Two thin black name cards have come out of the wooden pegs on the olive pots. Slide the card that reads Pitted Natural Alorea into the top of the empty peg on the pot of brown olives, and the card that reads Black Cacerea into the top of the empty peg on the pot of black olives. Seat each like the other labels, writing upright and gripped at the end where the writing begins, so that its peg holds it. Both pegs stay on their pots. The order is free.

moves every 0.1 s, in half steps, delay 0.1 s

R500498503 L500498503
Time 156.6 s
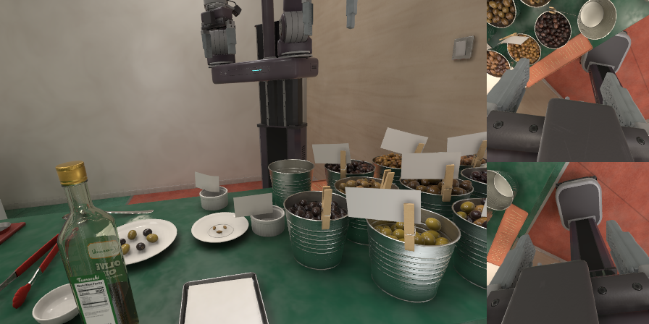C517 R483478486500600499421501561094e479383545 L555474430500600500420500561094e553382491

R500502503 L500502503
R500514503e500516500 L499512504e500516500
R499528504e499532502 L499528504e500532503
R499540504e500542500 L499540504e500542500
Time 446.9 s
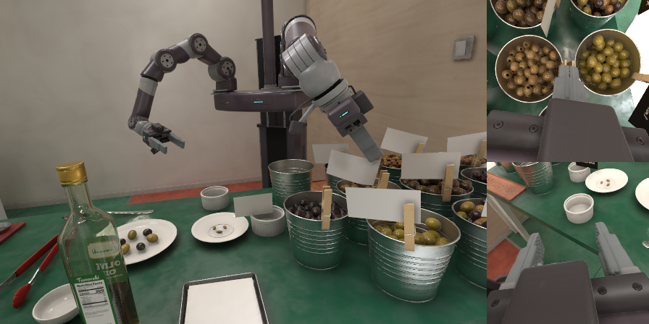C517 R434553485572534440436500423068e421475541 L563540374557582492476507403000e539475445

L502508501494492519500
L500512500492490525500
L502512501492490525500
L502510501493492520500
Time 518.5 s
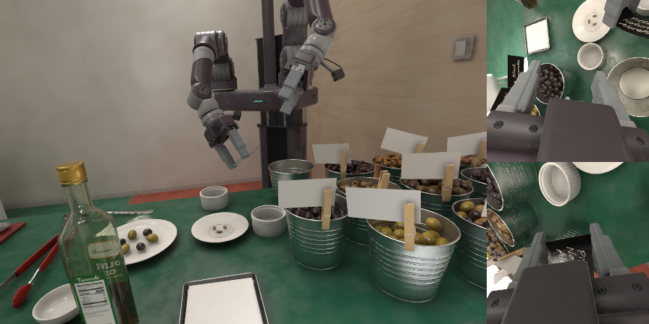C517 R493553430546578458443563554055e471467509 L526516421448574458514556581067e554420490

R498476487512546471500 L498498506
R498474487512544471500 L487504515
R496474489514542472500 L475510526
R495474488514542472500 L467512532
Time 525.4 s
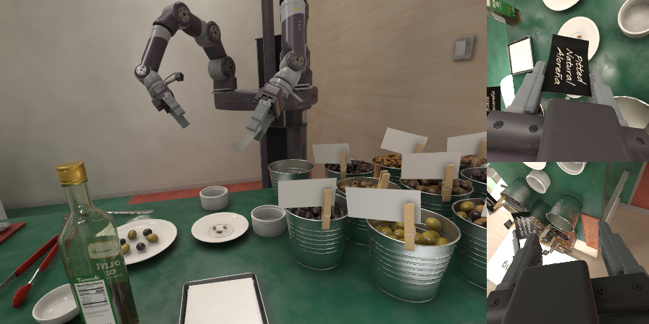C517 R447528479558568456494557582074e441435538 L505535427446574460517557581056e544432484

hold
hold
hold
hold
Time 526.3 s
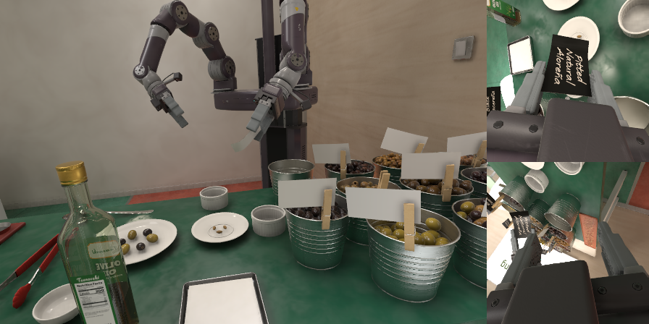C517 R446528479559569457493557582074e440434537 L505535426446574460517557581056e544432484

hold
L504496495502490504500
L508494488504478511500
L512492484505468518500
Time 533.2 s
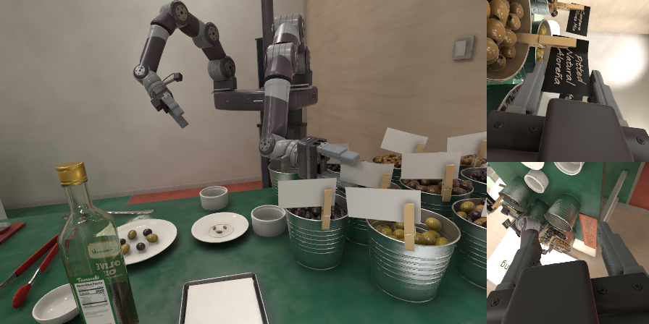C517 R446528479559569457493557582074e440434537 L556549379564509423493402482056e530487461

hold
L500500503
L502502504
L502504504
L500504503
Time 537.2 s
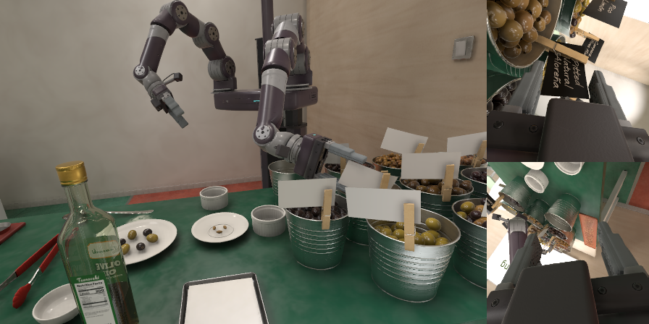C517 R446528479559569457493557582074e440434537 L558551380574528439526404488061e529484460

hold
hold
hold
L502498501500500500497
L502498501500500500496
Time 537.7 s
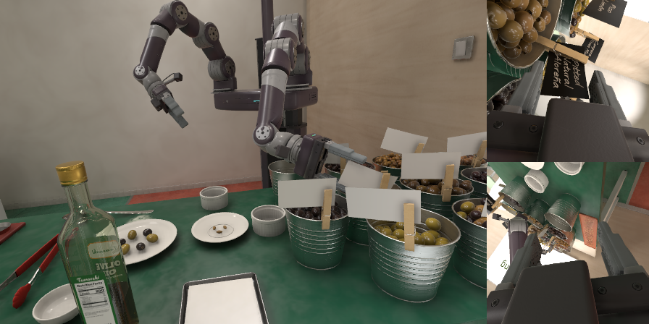C517 R446528479559569457493557582074e440434537 L558551380574527438525404488061e529484460

hold
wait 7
L500496503500502497500
L499494502500502494500
L499494502501504493500
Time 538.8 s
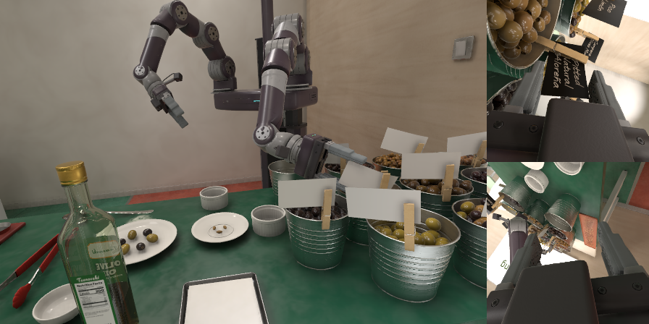C517 R446528479559569457493557582074e440434537 L558551380574527438524404488059e529484460

L497492503501506490500
L497492503499508489500
L497492503499508489500
L499492504501506487500
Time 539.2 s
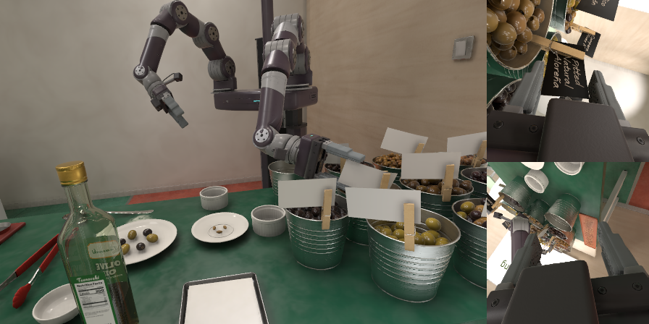C517 R446528479559569457493557582074e440434537 L557550380573522435517402486059e529485460

L500494503501506490500
L500496503500504494500
hold
hold
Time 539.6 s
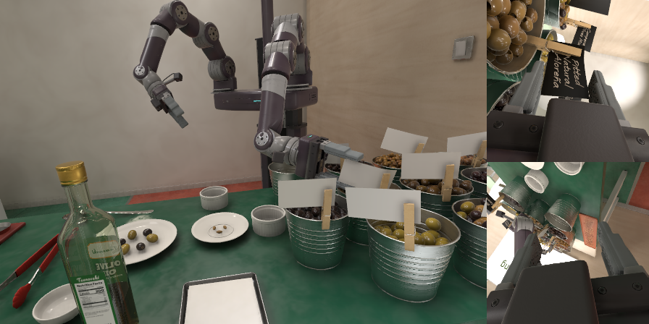C517 R446528479559569457493557582074e440434537 L557549380571517432510402485059e529485461

hold
L500496503500502497500
L500494503501504493500
L499494502501506490500
L497494503499506489500
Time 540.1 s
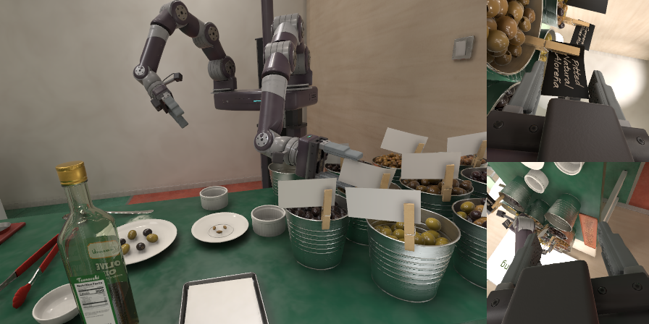C517 R446528479559569457493557582074e440434537 L557549380571515431507401485059e529486461

L499492504499506489500
L499492504499508489500
L500492503499508489500
L500492503498504490496
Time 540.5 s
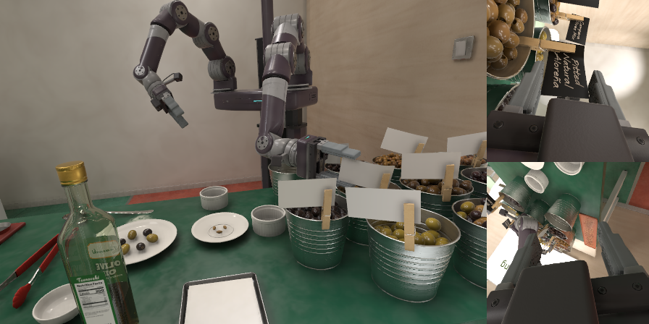C517 R446528479559569457493557582074e440434537 L556548380568510428498401485059e529487461

hold
L500498503
hold
hold
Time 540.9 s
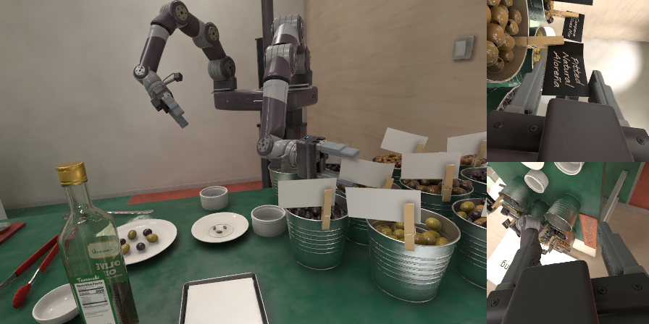C517 R446528479559569457493557582074e440434537 L556547381567506426493401486057e530487461

hold
hold
hold
hold
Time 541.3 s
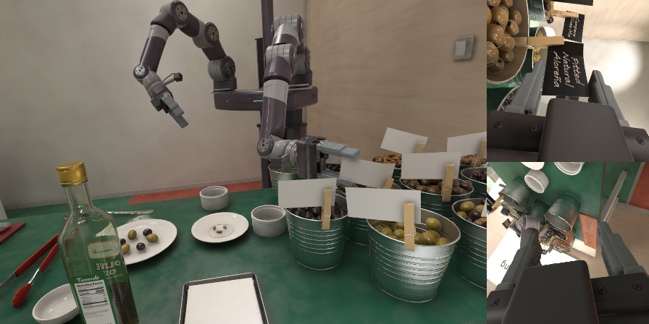C517 R446528479559569457493557582074e440434537 L556547381567506426493401486057e530487461

hold
hold
L502490501
L503482500
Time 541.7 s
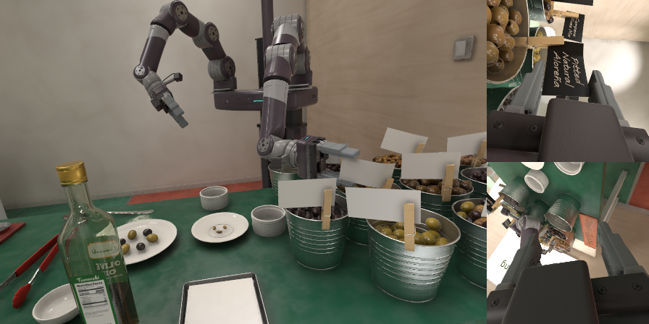C517 R446528479559569457493557582074e440434537 L556547381567506426493401486057e530487461

L503476500
L504474498
L504468498
L506468500
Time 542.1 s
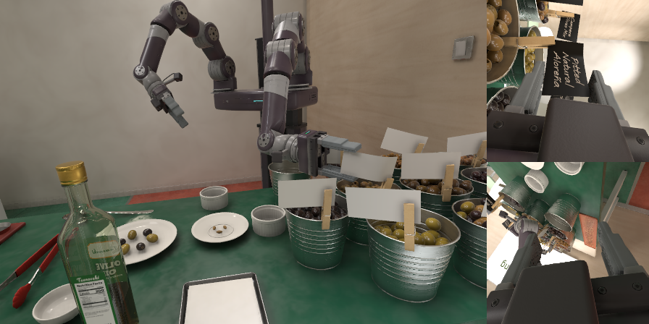C517 R446528479559569457493557582074e440434537 L557543380567506426493401486057e530484461

L504476498
hold
hold
L500498503
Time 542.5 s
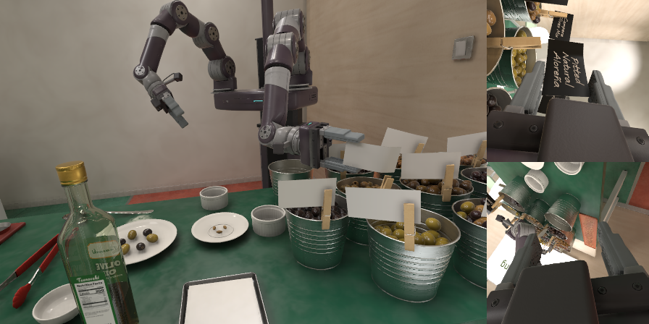C517 R446528479559569457493557582074e440434537 L558539379567506426493401485057e531480462

hold
hold
hold
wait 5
L492478512500504500500
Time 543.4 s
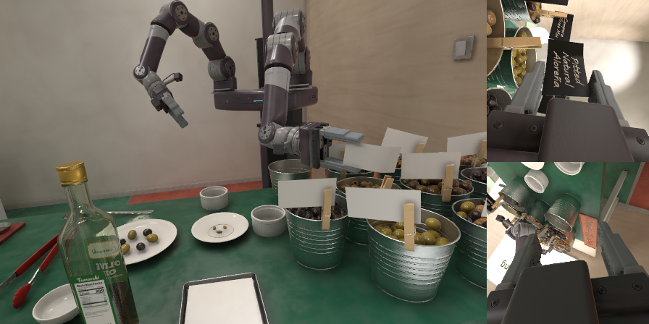C517 R446528479559569457493557582074e440434537 L558539379567506426493401486057e531480462

L483458520503508497500
L474454520511520488500
L470462519520532477500
L466472518522540472500
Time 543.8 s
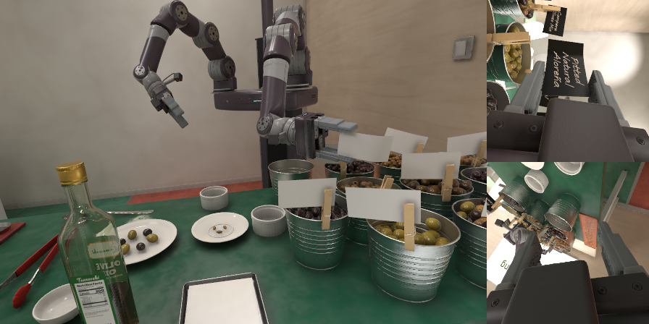C517 R446528479559569457493557582074e440434537 L554533382562507422488402483057e531472465

L464480516525542469500e520460531
Re500500500 L463484518523540467500e519462530
L463486521520540465500
L462488522520540462500
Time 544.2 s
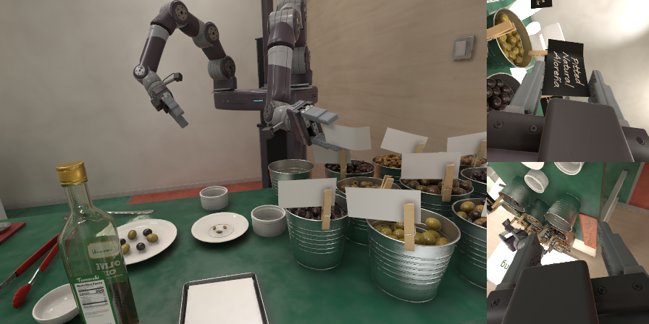C517 R446528479559569457493557582074e440434537 L547528386538511408461412473057e534462471

L462488522519540461500
L462490522517540462500
L462490522515540462500
L463490524514540459500
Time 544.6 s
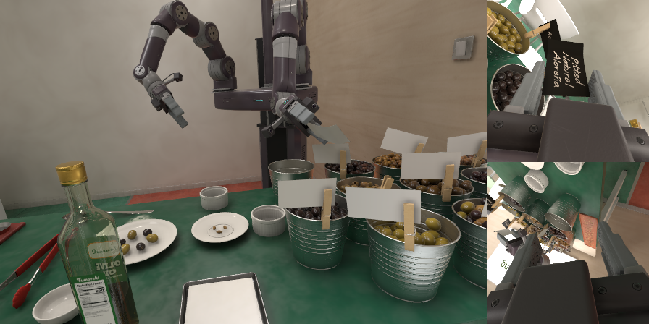C517 R446528479559569457493557582074e440434537 L538526390514517402431431478057e538455475

L463492526513540458500
L465494528510540458500
L465496528509540460500
L466498529509542460500
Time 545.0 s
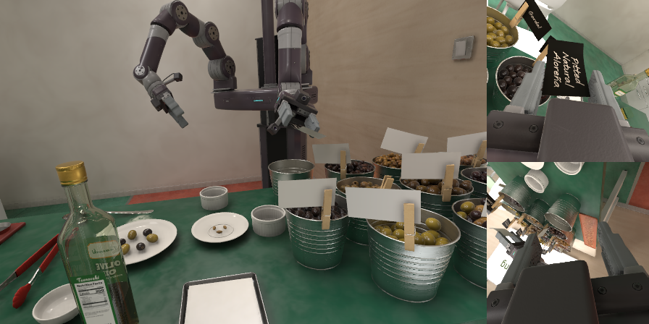C517 R446528479559569457493557582074e440434537 L530525395492525404410457496057e541448479

L468498530507542458500
L469500532504540459500
L471502533503542460500
L472504534503542460500
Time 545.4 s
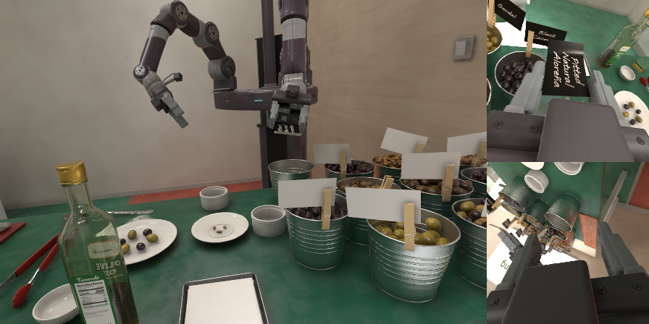C517 R446528479559569457493557582074e440434537 L523525401474536410404485522057e544442482

L474504533502542462500
L474506533499544462500
R503498500500500500497 L475508534499544462500
R516502485500504503500 L478510534498544463500
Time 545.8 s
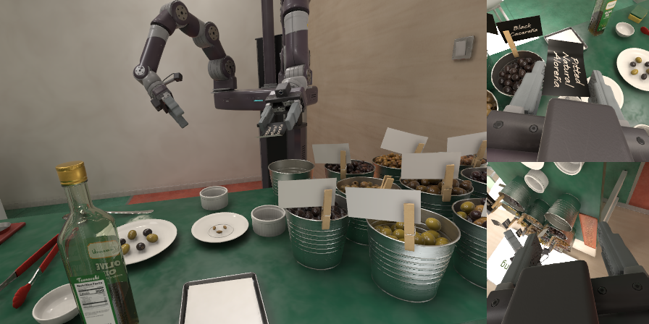C517 R446528479559569457493557582074e440434537 L517527408459546421415512551057e546438484

R530506465500506503500 L478508534496544465500
R550510443502510504500 L481508534496546465500
R562512427500514506500 L482508532497546468500
R570512418499518504500 L481508534494548468500
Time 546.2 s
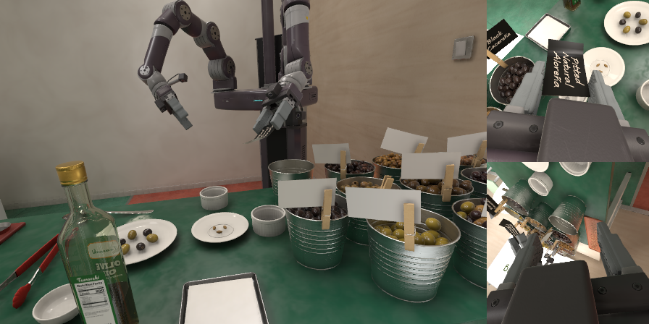C517 R452529472555570455496556582071e444435533 L512529415450558435442534574057e546435485

R571512416499520502500 L481508534492546469500
R572512415497522500500 L481508534494548471500
R574512413497524497500 L482508532493548472500
R572512415497524495500 L485506529491546474500
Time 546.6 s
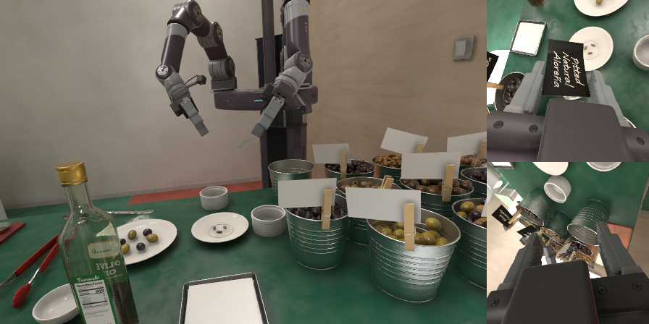C517 R467532453548571448506557582071e456438524 L508531422445568451481547586057e546433485

R571510419497520495500 L485506529491544476500
R562508429497508497500 L489504522495534482500
R553506443497496500500 L491502516496522489500
R540504458497492500500 L496500510497512495500
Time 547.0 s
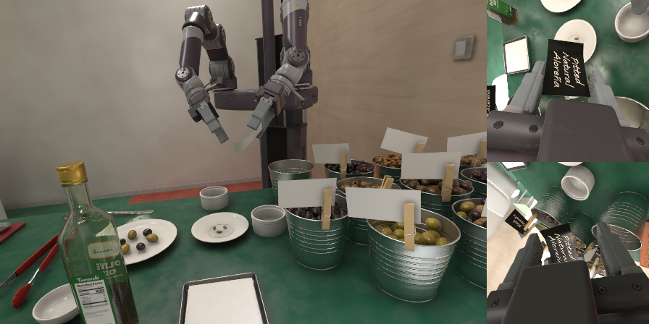C517 R482535435543569442518557580071e466445516 L505533427445575464517552584057e544431484

R529502470
R515500486498498499500
hold
hold
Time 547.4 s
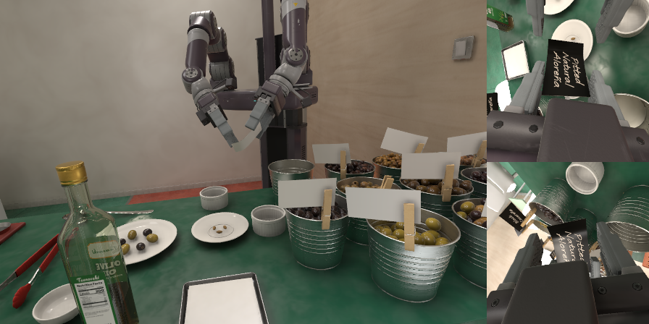C517 R489537428545569443515557581071e469450512 L505533428445576466523553582057e544430484

hold
hold
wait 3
R507508495500500500497
R512518486
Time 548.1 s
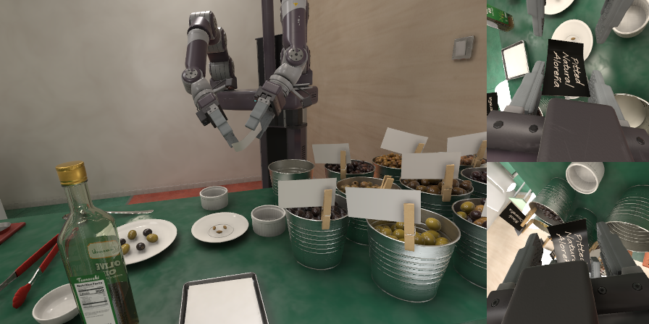C517 R489536428545568443515557581071e469450512 L505533428445576466522553582057e544430483

R516522482
R517522480
R516522482
R512518486
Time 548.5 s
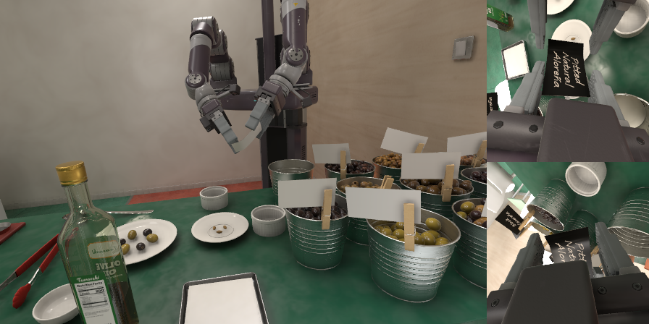C517 R492541424546569443515557581068e471456509 L505533427445576466522553582057e544430484

R508508494497500500497
R503502500
hold
R499498504500500500497
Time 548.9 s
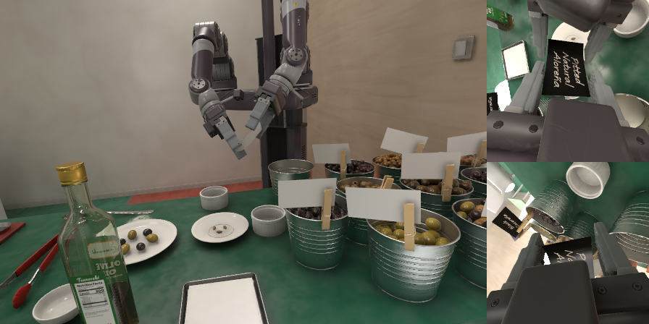C517 R494544422545568443515558580065e472460507 L505533428445576466522553582057e544430484

hold
R500498503500500500497
hold
R500496503500500500497
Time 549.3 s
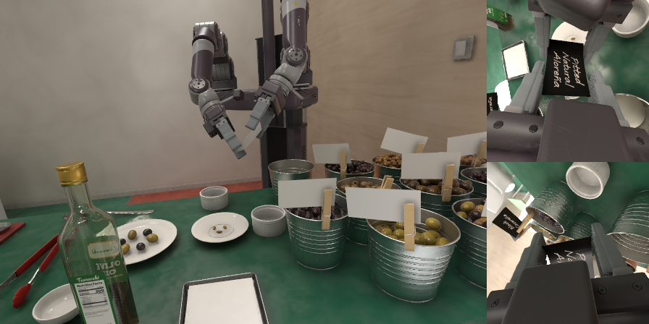C517 R494544422545568443515558580059e472460507 L505533428445576466522553582057e544430484

hold
R499498504500500500497
hold
hold
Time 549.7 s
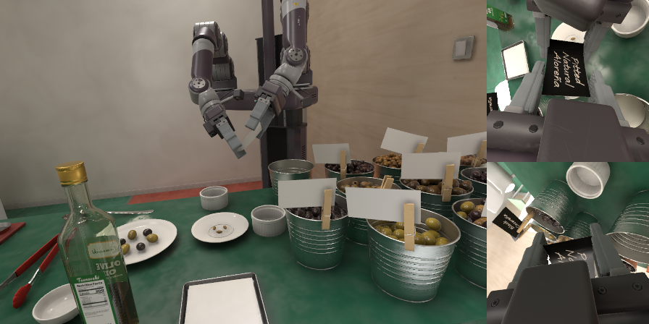C517 R494544422545568443515557580055e472460507 L505533428445576466523553582057e544430484

hold
hold
hold
L500498503500500500513
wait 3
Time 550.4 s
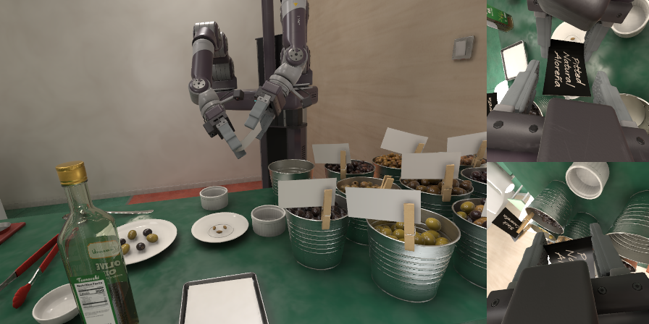C517 R494544422545568443515557581055e472460507 L505533428445576467523552582070e544430483

L505488507
L517472515
L528460519500498500500
L535454518
L540458509500486500500
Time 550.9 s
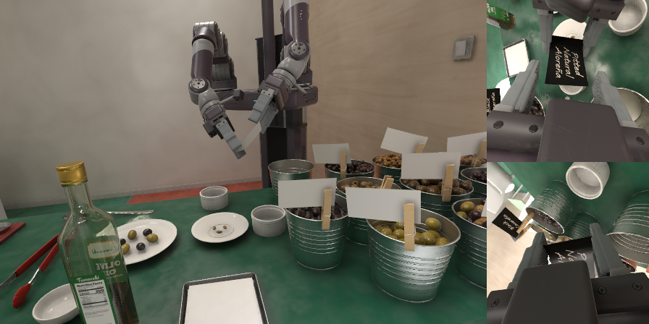C517 R494544422545568443515557581055e472460507 L508528430445576466522553582070e546426487

L544468496500468503500
L540476485500454506500
Re500504500 L535482478499446507500e500490521
Re500506500 L531488477501446508500e496490507
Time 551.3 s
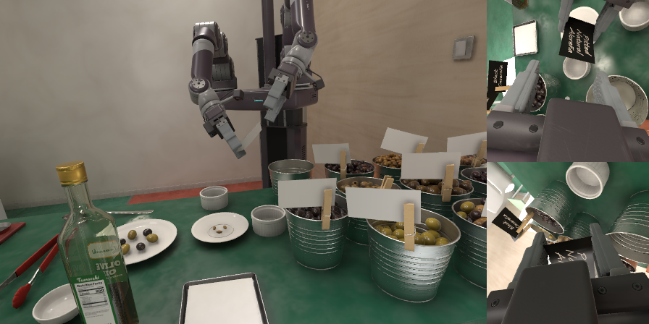C517 R494544422545568443515557581055e472460507 L517521429451575455503553585070e549421495

L529492473504446511500
L528492471505446512500
L528490474507444514500
L527490476508446515500
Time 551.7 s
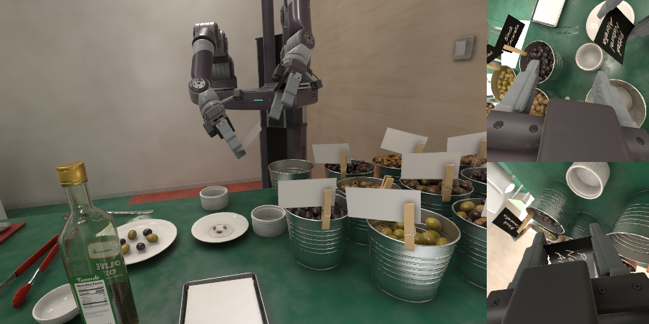C517 R494544422545568443515557580055e472460508 L524520423467573440464549579070e548421497

L525492477508446515500
L529492473510448516500
L539492465512450516500
L554494451516458509500
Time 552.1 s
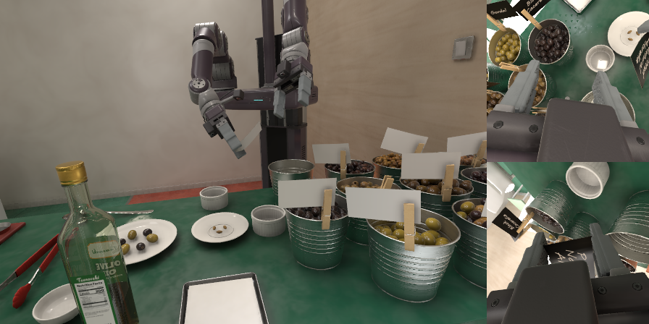C517 R494544422545568443515557580055e472460508 L530518417483574435431538561070e548424500

L568498438520472499500
L580506427522480496497
L586520426522484496496
L582530437521480500500
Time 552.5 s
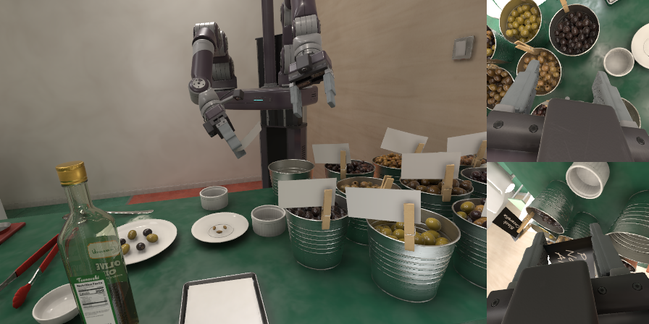C517 R494544422545568443515558580055e472460508 L543519404496583444416528547070e549424487

L575534451519474506500
L561534461515466516500
L549532466510460525497
L546534466506460527500
